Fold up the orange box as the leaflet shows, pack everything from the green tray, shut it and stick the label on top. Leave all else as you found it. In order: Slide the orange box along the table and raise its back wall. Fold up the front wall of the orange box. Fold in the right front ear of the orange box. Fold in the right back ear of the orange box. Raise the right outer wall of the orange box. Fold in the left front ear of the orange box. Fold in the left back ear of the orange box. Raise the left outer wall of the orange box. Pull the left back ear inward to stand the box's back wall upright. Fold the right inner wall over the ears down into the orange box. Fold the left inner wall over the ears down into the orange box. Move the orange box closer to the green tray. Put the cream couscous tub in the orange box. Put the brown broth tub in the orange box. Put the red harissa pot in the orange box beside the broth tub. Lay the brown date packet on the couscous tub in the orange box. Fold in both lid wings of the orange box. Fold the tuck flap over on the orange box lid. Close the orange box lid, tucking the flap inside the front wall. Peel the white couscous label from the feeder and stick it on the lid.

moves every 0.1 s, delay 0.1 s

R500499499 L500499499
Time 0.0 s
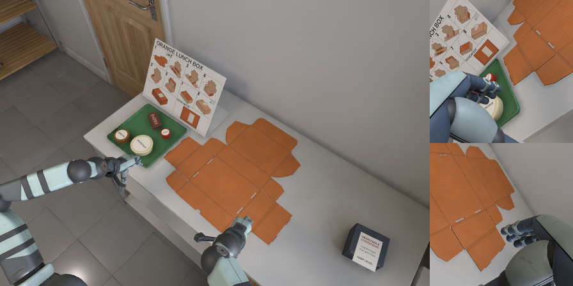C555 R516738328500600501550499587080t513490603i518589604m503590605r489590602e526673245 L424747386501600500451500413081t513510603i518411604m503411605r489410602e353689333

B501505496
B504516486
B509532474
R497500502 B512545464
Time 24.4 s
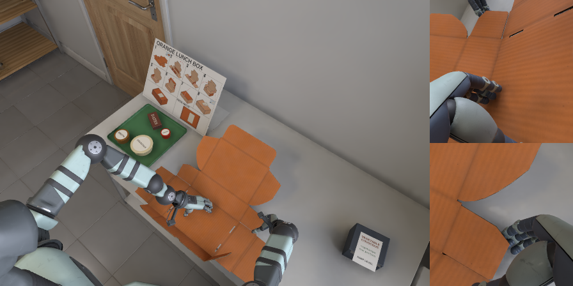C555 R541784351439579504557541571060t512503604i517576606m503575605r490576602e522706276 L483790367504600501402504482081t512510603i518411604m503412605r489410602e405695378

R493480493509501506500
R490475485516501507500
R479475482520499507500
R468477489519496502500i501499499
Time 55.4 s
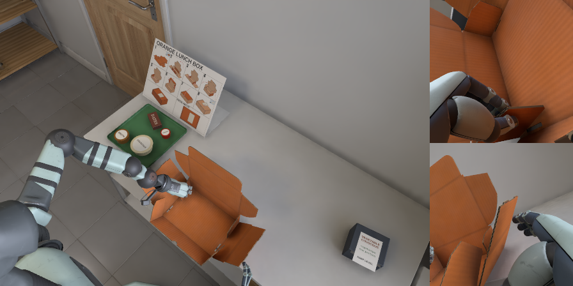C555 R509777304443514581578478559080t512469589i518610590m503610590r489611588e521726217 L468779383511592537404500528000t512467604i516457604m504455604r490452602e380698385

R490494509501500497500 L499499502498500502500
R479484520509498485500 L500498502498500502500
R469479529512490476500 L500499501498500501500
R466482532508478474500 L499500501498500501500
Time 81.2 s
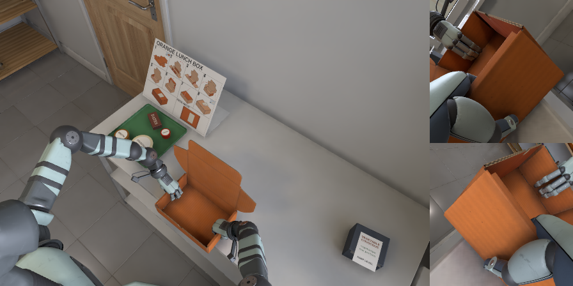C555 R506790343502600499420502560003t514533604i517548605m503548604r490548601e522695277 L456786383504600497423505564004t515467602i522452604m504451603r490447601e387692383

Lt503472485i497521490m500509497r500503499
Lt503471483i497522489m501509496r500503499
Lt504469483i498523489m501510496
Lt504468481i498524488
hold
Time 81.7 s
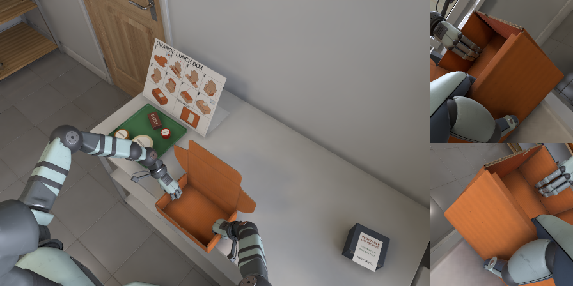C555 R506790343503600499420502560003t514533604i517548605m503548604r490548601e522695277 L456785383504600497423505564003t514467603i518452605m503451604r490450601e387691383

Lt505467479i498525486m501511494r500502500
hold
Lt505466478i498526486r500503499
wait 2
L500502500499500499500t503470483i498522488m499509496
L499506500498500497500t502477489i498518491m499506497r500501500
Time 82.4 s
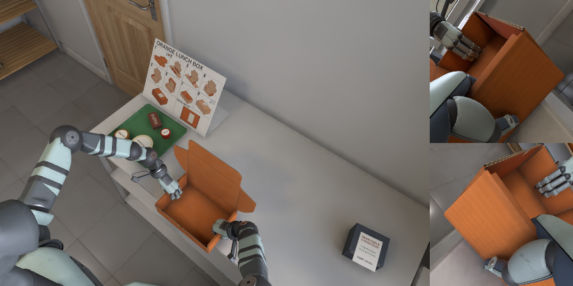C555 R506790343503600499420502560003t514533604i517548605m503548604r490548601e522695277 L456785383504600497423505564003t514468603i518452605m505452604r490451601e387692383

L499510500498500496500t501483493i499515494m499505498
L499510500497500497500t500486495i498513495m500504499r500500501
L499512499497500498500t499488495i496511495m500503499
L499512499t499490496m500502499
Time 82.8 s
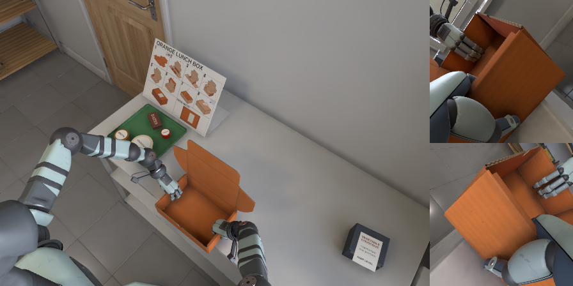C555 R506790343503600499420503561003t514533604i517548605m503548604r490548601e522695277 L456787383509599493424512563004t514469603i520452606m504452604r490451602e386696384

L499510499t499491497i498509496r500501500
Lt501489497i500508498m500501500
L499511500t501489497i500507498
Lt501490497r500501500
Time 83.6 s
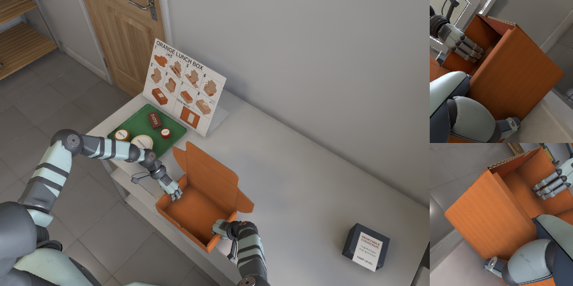C555 R506790343503600499420503561003t514533604i517548605m504548604r489548601e521696277 L456788383510599492424513563005t514471604i517453605m503452604r490452602e386697384

Li500506498
hold
hold
R501502497 L498505500
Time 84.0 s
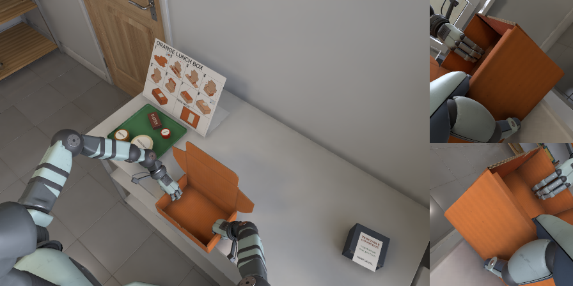C555 R506790343503600499420503561003t514533604i517548605m504548604r489548601e521696277 L456788383510599492424512564005t514471604i518454605m503452604r490452602e386697384

R501498497 L498498500
R502493497 L498493499
R501486497i498474485r501494498 L498487499
R500475497 L497476499
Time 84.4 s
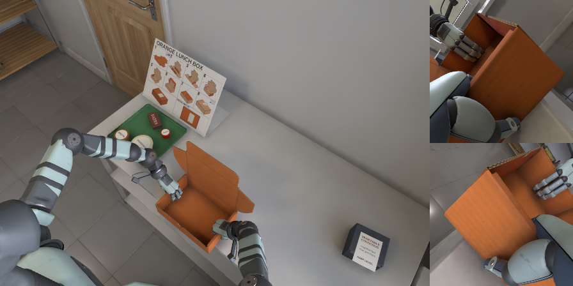C555 R506789343503600499420503560003t514533604i517548605m504549604r489548601e522694276 L456787383509599492424512564005t513470604i518453606m503452604r490452602e386695384

R500466497 L497466500
R501458498500500499500 L498458500
R501455498 L498455501
R501459498 L498459501
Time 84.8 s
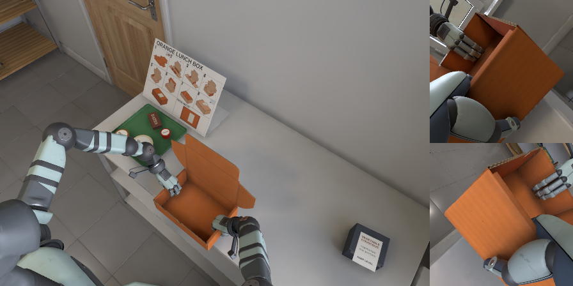C555 R506774343504600499420504560003t514533604i518548605m504548604r489548602e521682272 L456772382509599492424512564005t514470604i518453606m503452605r490452602e381684382

R501468498 L498467501t500492497i499508497r500502499
R501482498 L498480500
hold
R502499498 Lt500490497i499509497m500503499
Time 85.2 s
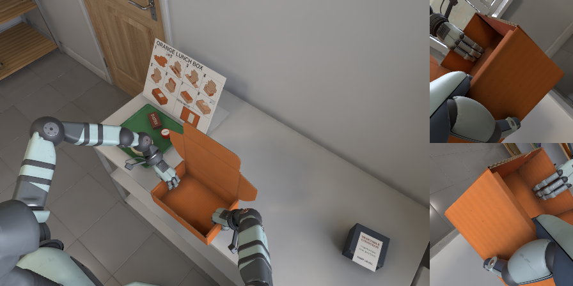C555 R506763343504600499420503560003t514533604i518548605m504548604r489548602e520677270 L456762382509599492424512564006t513470604i518453606m503451605r490452602e379679381

hold
B501501500
Rt504537476m499493497r501493497 B505507500
B513518500
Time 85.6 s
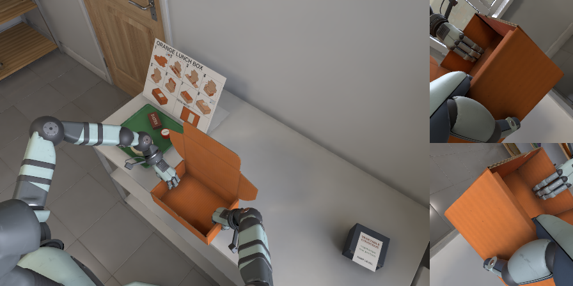C555 R506763343503600499420503560003t514533604i518548605m504548604r489548602e520677270 L456761382509599492424512564005t513470604i517453606m503452605r489452602e379678381

B523531500
L497502507 B530541500
B534546500
B533546500
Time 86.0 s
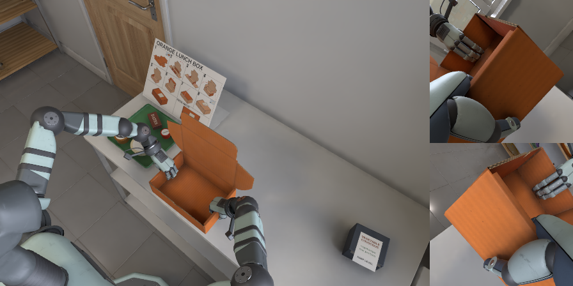C555 R502763359503600499420503560003t514533604i518548605m503549604r489548602e515677290 L452761399509599492424512564005t513470604i517453606m503452605r489452602e374679401

B530540500
B522530500
B513517500
hold
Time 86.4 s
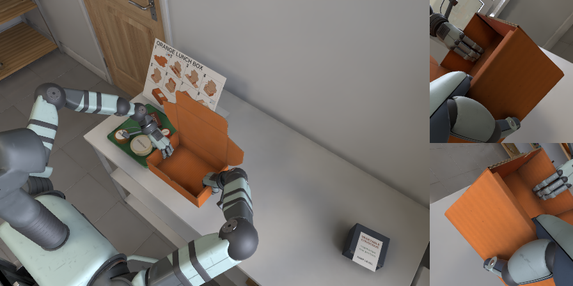C555 R497763378504600498420504560003t514533604i518548605m503549604r489548602e512677304 L447762418509599491424513564005t513470604i517453606m503452605r489452602e370678415

hold
hold
L498499501
hold
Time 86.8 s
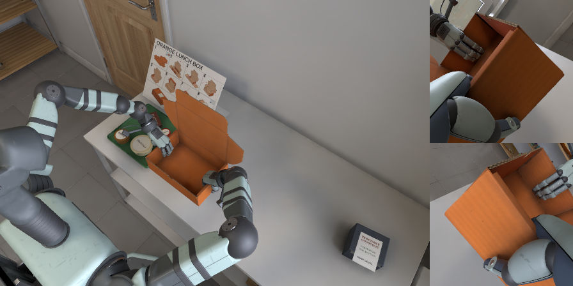C555 R497763378503600499420503560003t514533604i518548605m503549604r489548602e512677305 L448761417509599492424512564005t513470604i517453606m503452605r489452602e370678417

hold
hold
hold
hold
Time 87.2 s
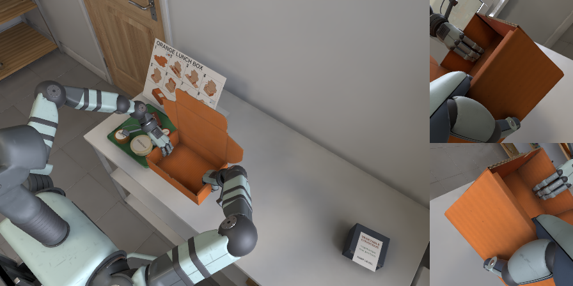C555 R497763379503600499420503560003t514533604i518548605m503549604r489548602e511677305 L447761418509599492424512564005t513470604i517453606m503452605r489452602e370678417

hold
R505499498 L506500498500500500500
R512500496 L513500497
R520504494 L520503495
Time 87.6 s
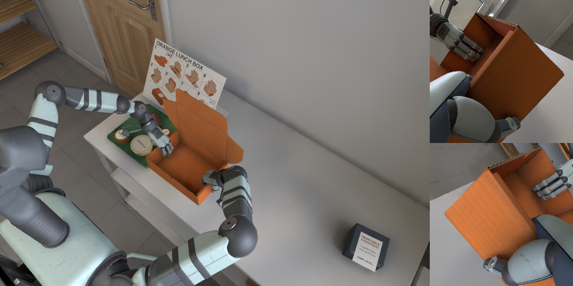C555 R498763378504600498420504560003t514533604i518548605m503548604r489548602e512677305 L449762418509599492424512564005t513471604i517453606m503452605r489452602e372679417

R524509493 L524509493500501500500
R522519493500501500500 L522519494
R516529495 L516528496
R508537497 L507536497
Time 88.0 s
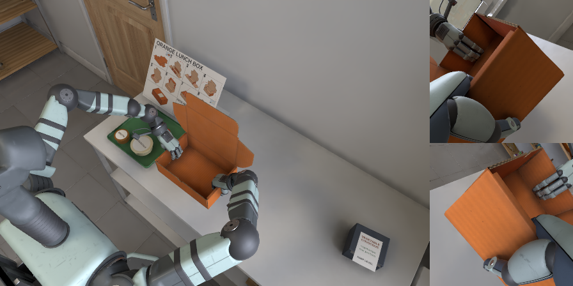C555 R507767376503600499421504561003t514533604i518548605m503548604r489548602e513680305 L457766416508599492424512565005t513470604i517453606m503452605r490452602e380683417

R502539499 L501539499
R499534500501500500500 L499534499
R499527500 L499526499
R499519499 L499518499
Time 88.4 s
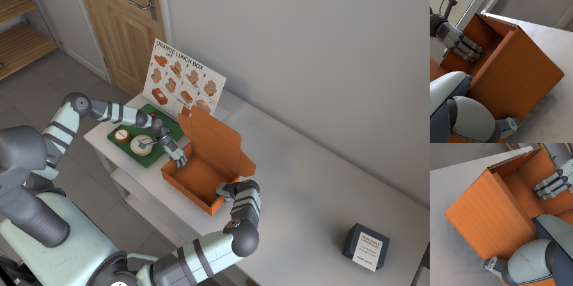C555 R509783375503600499421504561003t514532604i518548605m503548604r489548602e514690309 L460781415508599491424512564005t513471604i517453606m503452605r490452602e386693417

R499512499 L498512499
R499507499 L499507499500500499500
R499505499t503536476i497473484 L499505499
hold
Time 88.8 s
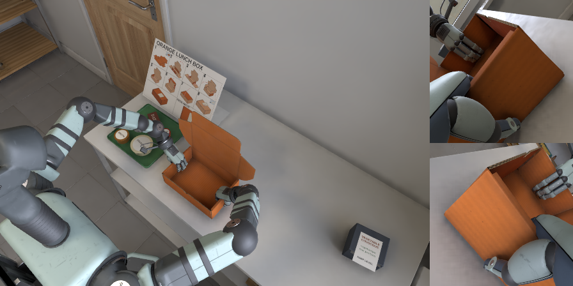C555 R509789375503600499421503561003t514532604i518548605m503548604r489548602e514694310 L460787415509599492424512564005t513471604i517453606m503452604r490452602e387697417

hold
Lt501490497r500500501
hold
hold
Lr500503499
R499499500
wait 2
Rm501494498r501493497
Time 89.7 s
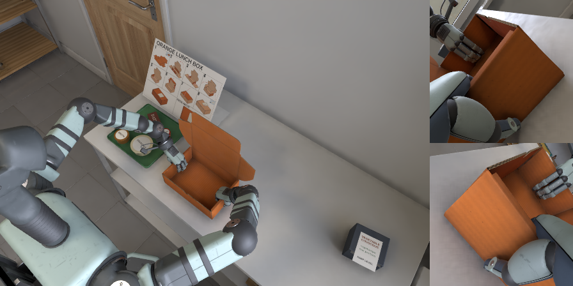C555 R509790375503600499421503561003t513532604i518548605m503548604r489548602e514695310 L460788415509599492425512564005t513471604i517454606m503453604r489453602e387698417

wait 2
Lt501494498i500504498m500501499r500501500
Lt500499500i500500501m500500501r500501500
R499500500 Lt500501500i500499500m500499500r500499500
Lm500499500
Lt500501499i500499499m500498499r500498500
Lt500501500i500498500m500498500r500498500
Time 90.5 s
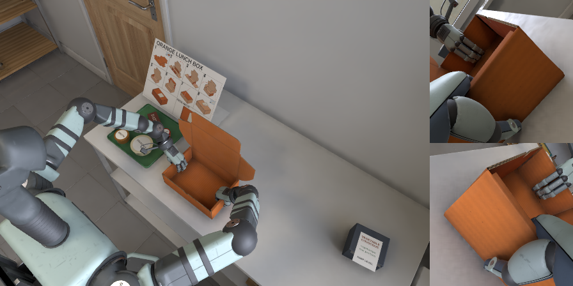C555 R509790376503600499421503561003t513532604i518548605m503548604r489547602e514695311 L460788415509599492425512564008t513473605i517453606m503452604r489453603e387698417

Lt500505500i500495500m500495500r500495500
L499500500t500509500i500491500m500491501r500493499
Lt500510500i500487500m500489501r500489500
Lt500511500i500490500m500488501r500486500
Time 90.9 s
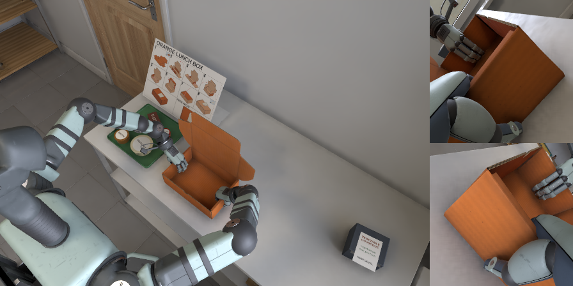C555 R509790376503600499421503561003t513532604i518548605m503548604r489547602e514695311 L460788415509599492425512564021t513479604i517446606m503445605r489446602e387698417

Lt500510500i500488499m500488500r501490500
Lt500511500i500488500m500490500r500488500
Lt500511500i500487500m500489500r500488500
Rt502526487i498481490m500496498r501495498 L499494499t500499500i500501500m500501500r500499500
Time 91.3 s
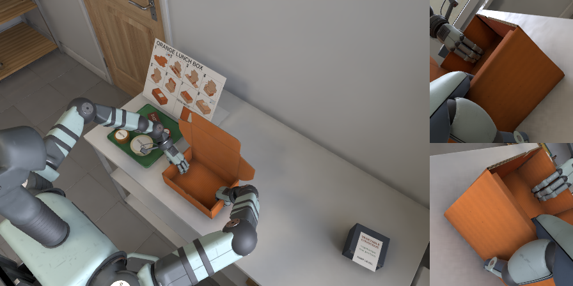C555 R509790376503600499421503561003t513532604i518548605m503548604r489547602e514695311 L460788415509599492425512564045t513490605i517433605m503432605r490434602e387698417

Rt500507498i500495499m500499500r500499500 L499476500t500499500i500502500m500501500r500501500
Rt500499500i500501500m500501500r500501500 L499459500t500501500i500499500m500498500r500499500
L499451500t500507500i500493500m500492500r500492500e487471499
Ri500501500m500501500r500501500 L494455502500497501500t500510500i500490500m500489500r500490500e483474499
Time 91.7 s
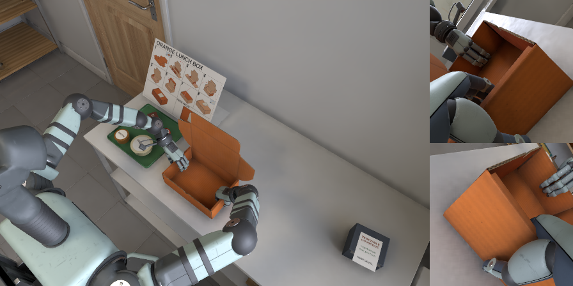C555 R509790376503600499421503561006t514530604i519548605m503549605r489548602e514695311 L459779416509599492424512564050t513493605i517430606m503430605r489430602e385691417

Rt500500499i500501500m500501500r500501500 L481468511501491502500t500511500i500489500m500489500r500489500
Rt500497499i500504500m500504500r500504500 L466481521501484503500t500511499i500489499m500489500r500490500
Rt499492500i500509500m500508500r500507500 L454493530501477503500t500511497i500490498m500489499r500490499
R499494499t499488501i499514500m500511501r500510500 L447499534501473504500t500511495i500490496m500489497r500489497
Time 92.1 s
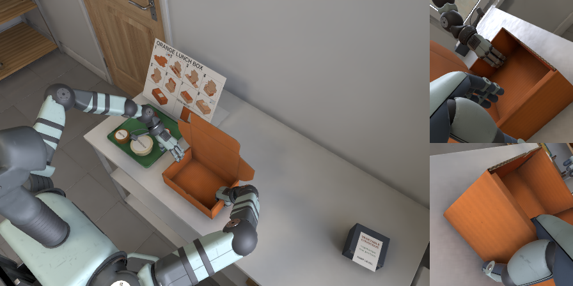C555 R509790376503600499421503561010t513528604i518551605m503552605r489551602e514695311 L450765422507600494415509551080t513507604i518414605m503414606r489415603e368680417

R499479499t499488501i499518500m500512501r500511500 L444502535502472504500t499511495i500490495m500489495r500488495
R499464499t500489500i499514499m500512500r500512500e501479491 L444502535502472505500t498511493i500488492m500489493r500488493e451501494
R500458498500501500500t500489500i500510500m500511500r500512500e501478488 L444502535502473505500t500512492i500487491m500489492r500489493
R501458497500504502500t500489500i500508501m500511500r500512500e501479486 L451502531502476504500t500511491i500487490m500489491r500489492
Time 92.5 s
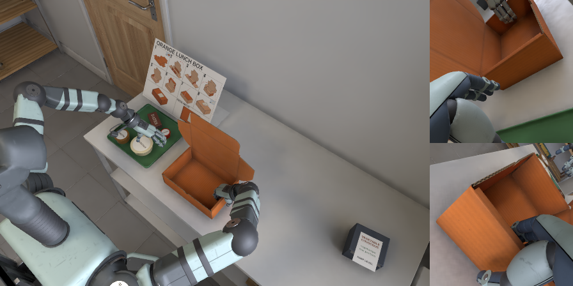C555 R509783376503600499421503561037t512516604i517568605m503564605r489563602e514690308 L429766435504600498402504518081t512519599i517405602m503403601r489402598e351679416

R503463494499510505500t500488500i500508501m500511500r500511500 L472501517501486502500t501508493i500490492m500491493r500491493
R505468490499518508500t500488500i500509500m500512500r500511500 L491499505
R508474486498526512500t500488500i500509500m500512500r500511500 Li500498498
R510477483498531515500t500489499i500510499m500511500r500509500
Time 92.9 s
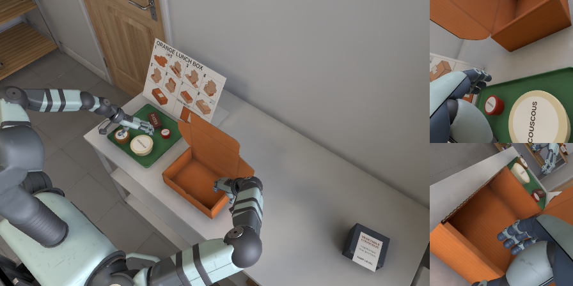C555 R509767374497600498431499572063t512502605i517578606m503578605r489577602e515682299 L416767444501600499400501495081t512530590i518391591m503391592r489391589e340681413

R509478481498534516500t500491498i500508498m500508499r500509500
R509479480498536517500t500495499i500504499
R509479480498537517500m501501500
R509480480498536517500
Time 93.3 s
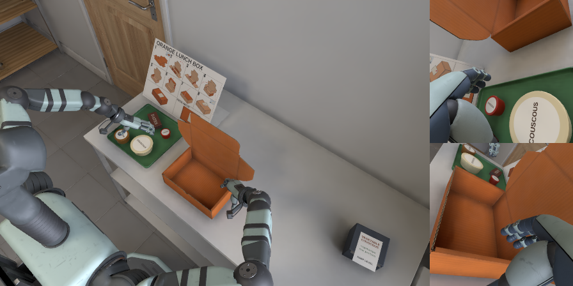C555 R513758366474597503474490596080t512490603i518589604m503590605r489589602e519684279 L416766444500600500400500496081t513530590i518391591m503390591r489390589e341680413

R509480480498536517500e496514454
R508481480498536517500
R508481479498537517500
R507482482498532515500
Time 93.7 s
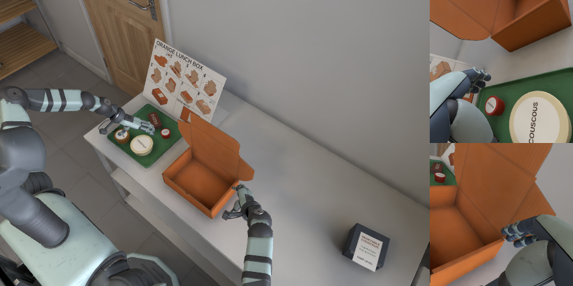C555 R516749359457588520529493595080t512489603i518589604m504590605r489590602e517689259 L416766444500600500400500496081t513530590i518391591m503390591r489390589e341681413

R504489489499518509500
hold
hold
R499500500500500500500
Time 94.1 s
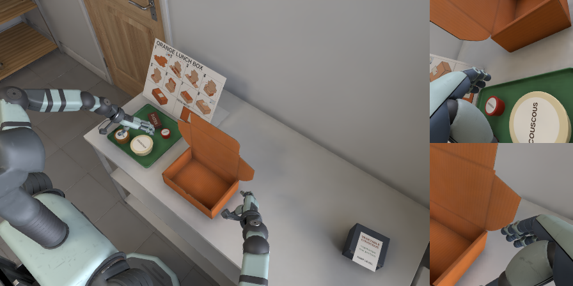C555 R518744354452582532556500583080t512490603i518589604m504590605r489590602e514692250 L416766444500600500400500496081t513530590i518391591m503390591r489390589e341681413

hold
hold
hold
hold
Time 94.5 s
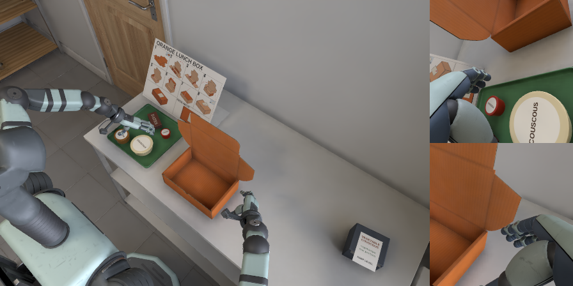C555 R518745354452582533556500583080t512490603i518589604m504590605r489590602e514692250 L416766444500600500400500496081t513530590i518391591m503390591r489390589e341681413

L499500500
hold
L499500500
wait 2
L500516499
L500531499
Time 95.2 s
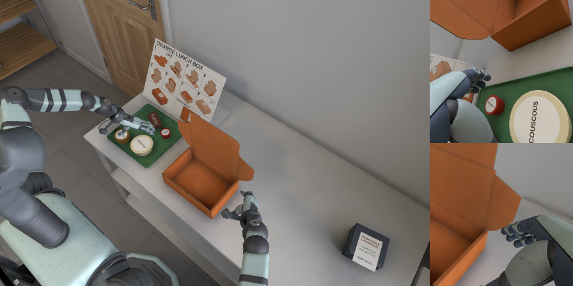C555 R518745354452582532556500583080t512490603i518589604m504590605r489590602e514692250 L416767444500600500400500496081t513530590i518391591m503390591r489390589e341681413

L499536499
L500530499
L499524499
L499519499
